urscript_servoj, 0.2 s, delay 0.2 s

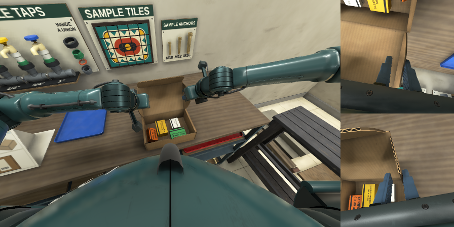R joints 106 39 -116 119 -124 48 74, 498 -78 966, 55 31 -77, 41 -91 -7, 21. L joints 75 43 -83 132 40 -92 92, 445 129 966, 64 0 -77, -8 99 -7, 21. Torso joints 390. Base. Head 0 50. Camera 107 0 1314, 64 0 -77, 0 -100 0
servoj([1.8581, 0.6824, -2.0320, 2.0683, -2.1696, 0.8348, 1.2841]) # right
rq_move(206) # right
servoj([1.3111, 0.7572, -1.4509, 2.3083, 0.7011, -1.6096, 1.5991]) # left
rq_move(206) # left
set_torso([0.390])
set_base([0.000, 0.000, 0.0000])
set_head([0.0002, 0.8714])

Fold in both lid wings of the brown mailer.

servoj([1.8316, 0.5993, -1.9941, 2.0544, -2.1897, 0.8894, 1.3549]) # right
rq_move(194) # right
servoj([1.3125, 0.6573, -1.4510, 2.2424, 0.6944, -1.6402, 1.6147]) # left
rq_move(194) # left
